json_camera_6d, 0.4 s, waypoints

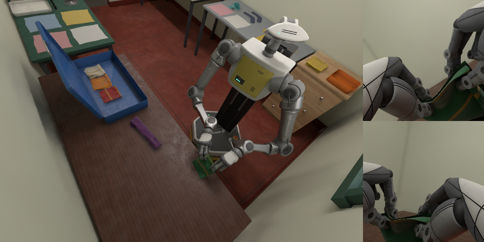R 137 218 961, -10 100 1, -46 -3 -89, 2, tips 17 42 133, 25 59 134, 6 62 134, -11 46 63. L 182 272 936, -66 68 32, 47 3 88, 0, tips 17 -40 135, 26 -54 136, 8 -54 136, -11 -47 60. Base. Camera 1776, 14 -53 -84
{"right": {"position": [0.137, 0.218, 0.961], "rotation": [0.883, 0.090, -0.461, -0.459, -0.035, -0.888], "gripper": 0.002, "thumb": [0.017, 0.042, 0.133], "index": [0.025, 0.059, 0.134], "middle": [0.006, 0.062, 0.134], "ring": [-0.011, 0.046, 0.063]}, "left": {"position": [0.182, 0.272, 0.936], "rotation": [-0.592, -0.732, 0.338, 0.468, 0.029, 0.883], "gripper": 0.000, "thumb": [0.017, -0.040, 0.135], "index": [0.026, -0.054, 0.136], "middle": [0.008, -0.054, 0.136], "ring": [-0.011, -0.047, 0.060]}, "base": [0.000, 0.000, 0.000]}

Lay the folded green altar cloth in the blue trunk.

{"right": {"position": [0.087, 0.178, 0.835], "rotation": [0.813, 0.096, -0.574, -0.582, 0.109, -0.806], "gripper": 0.002, "thumb": [0.016, 0.043, 0.132], "index": [0.024, 0.058, 0.134], "middle": [0.006, 0.061, 0.134], "ring": [-0.011, 0.046, 0.063]}, "left": {"position": [0.132, 0.232, 0.810], "rotation": [-0.595, -0.732, 0.330, 0.585, -0.113, 0.803], "gripper": 0.000, "thumb": [0.018, -0.057, 0.130], "index": [0.023, -0.046, 0.133], "middle": [0.006, -0.045, 0.132], "ring": [-0.011, -0.047, 0.060]}, "base": [0.000, 0.000, 0.000]}
